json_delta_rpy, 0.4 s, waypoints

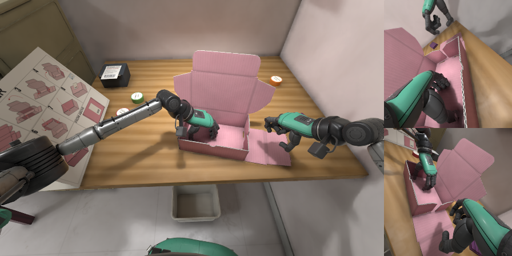R 469 -197 87, 13 14 -98, 76 62 18, 25, tips 16 19 106, 16 74 107, 6 44 74, -10 40 66, -21 39 60. L 495 33 17, 2 -1 -100, -35 94 -1, 62, tips 15 -6 124, 21 -83 126, 5 -83 125, -13 -85 122, -28 -87 109. Base. Head 8 45. Camera 114 12 528, 63 10 -77, 15 -99 -1

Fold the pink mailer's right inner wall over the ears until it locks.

{"right": {"position": {"x": 41.4, "y": -74.7, "z": -45.0}, "rotation": {"roll": -0.5, "pitch": -0.3, "yaw": -0.9}, "thumb": {"thumb_x": 0.5, "thumb_y": 0.0, "thumb_z": -0.3}, "index": {"index_x": 0.0, "index_y": 1.2, "index_z": 1.0}, "middle": {"middle_x": 0.2, "middle_y": -0.5, "middle_z": 0.7}, "ring": {"ring_x": 0.0, "ring_y": 0.1, "ring_z": 0.8}, "little": {"little_x": 0.3, "little_y": 0.0, "little_z": 0.3}}, "left": {"position": {"x": -0.5, "y": 2.7, "z": -18.2}, "rotation": {"roll": 0.2, "pitch": 0.2, "yaw": 0.0}, "grip": 0.49, "thumb": {"thumb_x": 0.0, "thumb_y": -8.2, "thumb_z": 0.3}, "index": {"index_x": -1.0, "index_y": 1.0, "index_z": 0.0}, "middle": {"middle_x": -0.4, "middle_y": 0.5, "middle_z": -0.4}, "ring": {"ring_x": 0.0, "ring_y": -0.2, "ring_z": 0.0}, "little": {"little_x": 0.6, "little_y": 0.4, "little_z": 0.0}}, "base": {"forward": 0.1, "left": 0.2, "turn_left": 0.0}, "head": {"pan": -0.1, "tilt": -0.1}}
